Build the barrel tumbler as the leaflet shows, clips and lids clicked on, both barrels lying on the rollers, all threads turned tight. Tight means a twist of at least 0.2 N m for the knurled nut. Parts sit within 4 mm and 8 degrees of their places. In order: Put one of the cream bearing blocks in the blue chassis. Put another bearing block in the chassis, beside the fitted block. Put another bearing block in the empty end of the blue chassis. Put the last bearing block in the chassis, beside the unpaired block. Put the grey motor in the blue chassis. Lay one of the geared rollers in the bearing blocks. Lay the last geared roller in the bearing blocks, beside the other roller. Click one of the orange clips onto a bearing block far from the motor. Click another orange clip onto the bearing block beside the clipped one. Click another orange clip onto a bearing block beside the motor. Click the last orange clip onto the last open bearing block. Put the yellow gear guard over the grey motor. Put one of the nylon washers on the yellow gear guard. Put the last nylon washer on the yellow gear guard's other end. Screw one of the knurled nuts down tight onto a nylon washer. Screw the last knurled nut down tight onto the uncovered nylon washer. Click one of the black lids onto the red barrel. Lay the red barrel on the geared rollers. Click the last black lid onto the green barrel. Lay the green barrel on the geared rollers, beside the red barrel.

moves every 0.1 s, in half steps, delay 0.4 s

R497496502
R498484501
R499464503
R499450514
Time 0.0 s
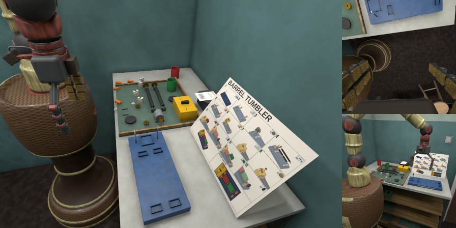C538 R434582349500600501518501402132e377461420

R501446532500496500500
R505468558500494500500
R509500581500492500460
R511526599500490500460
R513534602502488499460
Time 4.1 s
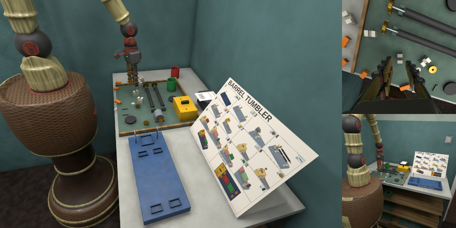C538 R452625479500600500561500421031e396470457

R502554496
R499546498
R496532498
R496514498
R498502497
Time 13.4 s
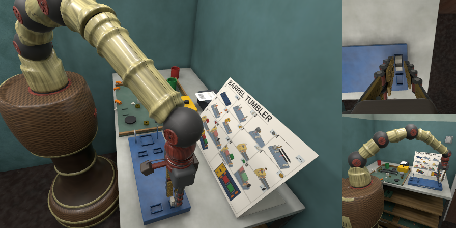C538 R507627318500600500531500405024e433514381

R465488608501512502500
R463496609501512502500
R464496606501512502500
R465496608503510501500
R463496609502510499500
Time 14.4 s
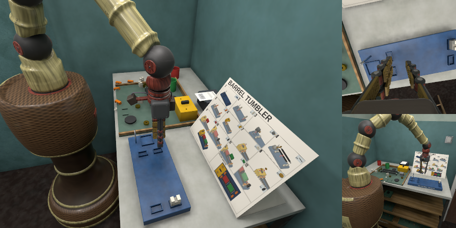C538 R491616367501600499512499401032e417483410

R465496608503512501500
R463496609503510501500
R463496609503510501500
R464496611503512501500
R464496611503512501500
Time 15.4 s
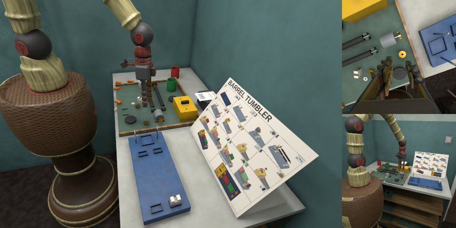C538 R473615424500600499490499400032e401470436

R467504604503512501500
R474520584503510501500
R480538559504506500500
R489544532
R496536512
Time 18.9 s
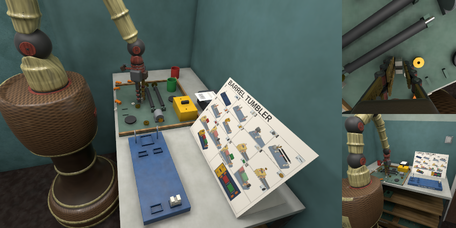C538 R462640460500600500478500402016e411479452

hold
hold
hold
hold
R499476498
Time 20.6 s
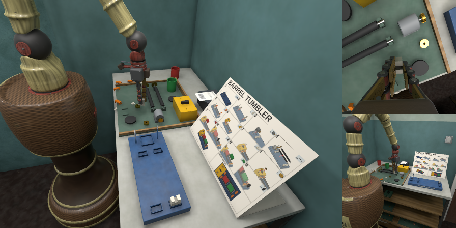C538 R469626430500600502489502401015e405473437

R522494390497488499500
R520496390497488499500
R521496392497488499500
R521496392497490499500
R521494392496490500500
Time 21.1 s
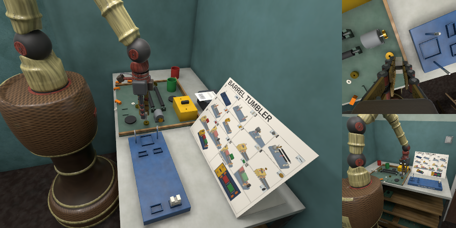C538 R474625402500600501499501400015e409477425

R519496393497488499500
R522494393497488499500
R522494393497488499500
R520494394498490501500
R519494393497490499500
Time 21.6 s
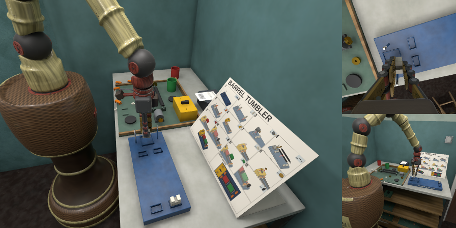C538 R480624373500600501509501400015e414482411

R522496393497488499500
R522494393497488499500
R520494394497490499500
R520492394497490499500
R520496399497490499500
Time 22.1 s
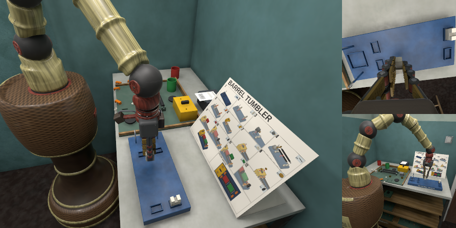C538 R486623345500600501519501402015e419491396

R518508414499490498500
R512522434499492498500
R506530464
R499530487
R498518501
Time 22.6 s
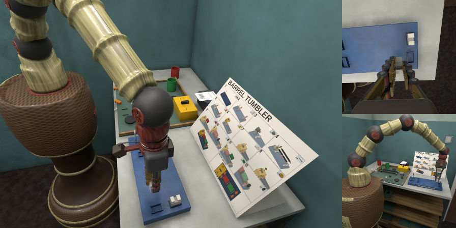C538 R492623318499600501529501404015e424505381

hold
hold
hold
Re509502495
hold
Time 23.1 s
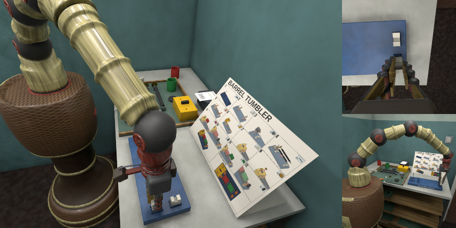C538 R493630313500600500530500405015e426511378

R497500502
R493510504
R493516504
R495516503
R498512501
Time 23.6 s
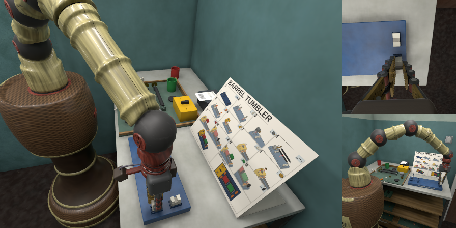C538 R493630313500600500530500405015e427511377

R498512501
R498514501
hold
hold
R497506502
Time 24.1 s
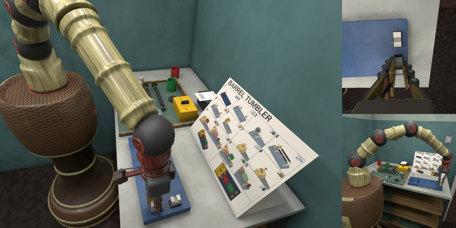C538 R493633313500600500530500405015e427512377

R497496502
R497478502
R497470502497500499500
R497476502
hold
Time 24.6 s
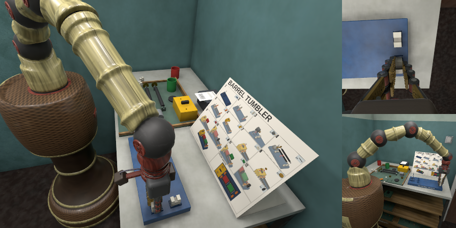C538 R493635313500600501530501405015e427513377

R498498501
hold
hold
hold
R495492503
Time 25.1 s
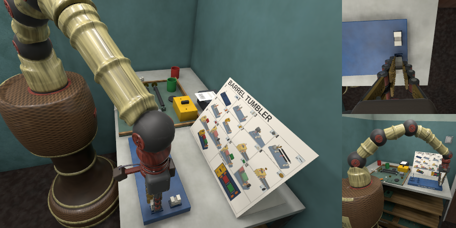C538 R493631313500600500530500405015e427511378

R494492506
hold
hold
hold
R498502501
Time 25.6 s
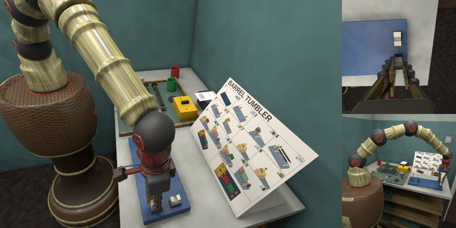C538 R492631313500600500530500405015e426510378

R498510501
R497512502
R497510502
R497510502
R497512502
R497508502
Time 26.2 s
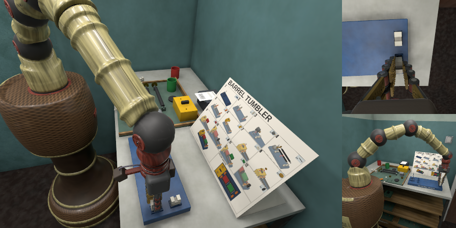C538 R492633313500600500530500405015e427511377

hold
hold
R495500503500500500510
R495500503500500500509
hold
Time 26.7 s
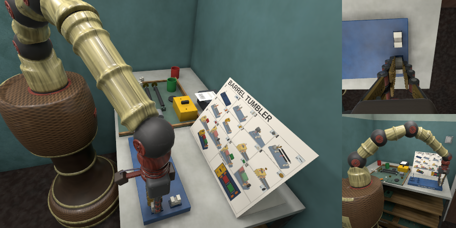C538 R493635313500600500530500405015e427512377

R497498502
hold
hold
hold
hold
R497474502
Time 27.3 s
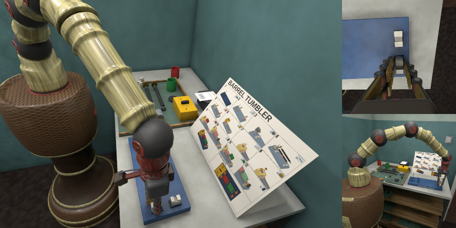C538 R492635313500600500530500405024e427512377

R498448504
R497420514
R491416531500498500500
R486428562500494500500
R481452591501492502500
R479476608501490502500
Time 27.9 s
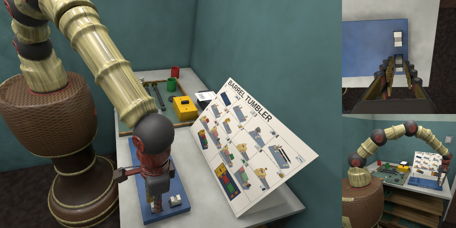C538 R493629314500600500530500405024e425507379

R480488613501490502500
R478498614503490501500
R477498612503490501500
R477498612503490501500
R477496617501490502500
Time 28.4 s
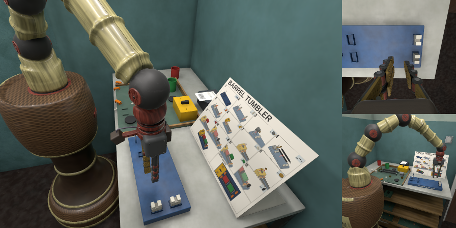C538 R489616334500600499536499407024e419491394

R477496617500488500500
R478496614502488499500
R478498614503490501500
R478498614503490501500
R478498614503490501500
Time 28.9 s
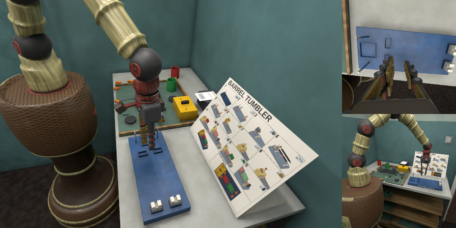C538 R484616364500600499545499411024e413480410

R478496614503490501500
R480496613502490499500
R478496614502490499500
R478498614503490501500
R479496616503488501500
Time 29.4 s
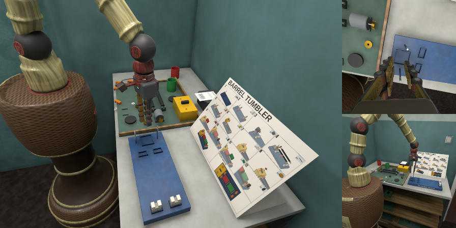C538 R478616393500600499553499415024e407474424

R479498616503488501500
R478498614503490501500
R478498614503490501500
R480496613503490501500
R480498613503490501500
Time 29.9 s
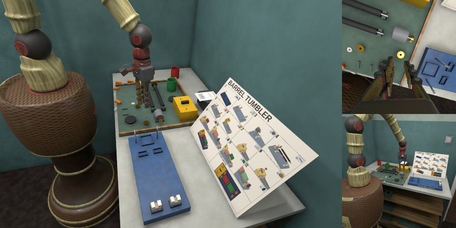C538 R473616423500600499561499421024e401470437

R480498613503490501500
R480496613503490501500
R480496613503490501500
R480498613504490500500
R480498613504490500500
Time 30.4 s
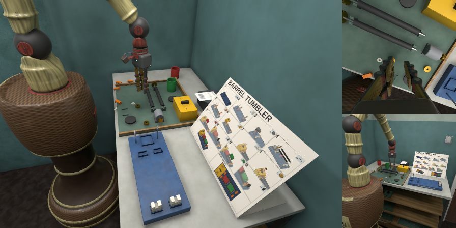C538 R468617453500600499568499427024e398469448

R480496613503490501500
R481496615503488501500
R480498613503488501500
R481498612504490500500
R481498612504490500500
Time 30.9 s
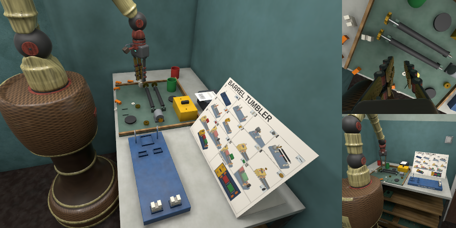C538 R462617483500600499574499433024e396470459

R481504607503490501500
R483522588503492501500
R487540564503494501500
R493546535
R498538513
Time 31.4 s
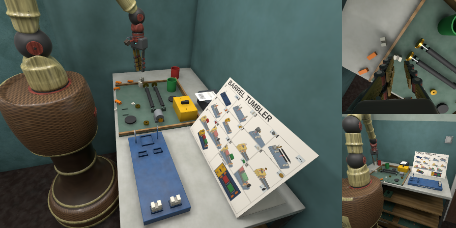C538 R457617512501600499581499441024e397473472

R500520500
R499504498
hold
hold
hold
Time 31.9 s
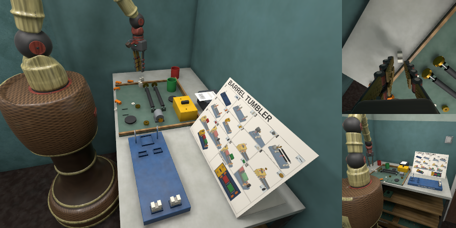C538 R455627524500600499583499444024e402478480

hold
R501498497
R501498495
R501498495
R500498496
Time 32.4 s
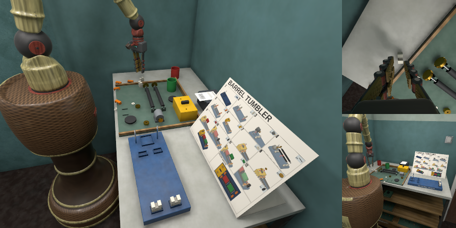C538 R455627524500600500583500444024e402478480

hold
hold
R498516497
R500538496500498500500
R501554497
R502554499
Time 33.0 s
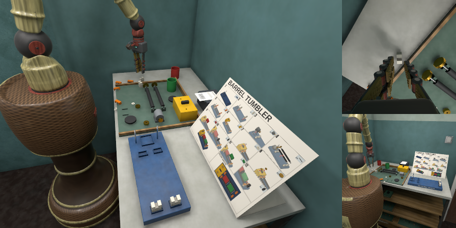C538 R456628524500600500583500444024e402479480

R499544498
R496530498
R498514497
hold
hold
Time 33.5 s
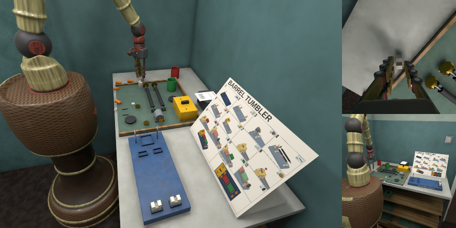C538 R456639524500600499583500444024e408486485

R499496498500500500483
Re511496510
hold
hold
hold
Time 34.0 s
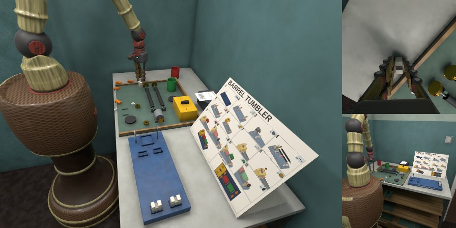C538 R456643524500600500583500444024e409487486

hold
hold
hold
hold
hold
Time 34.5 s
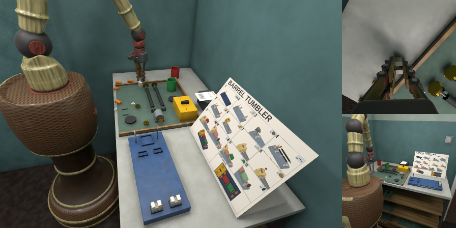C538 R456643524500600499583500444016e410487486

R498474497
R498446497
R499414498
R497400495
R501390483500502500500
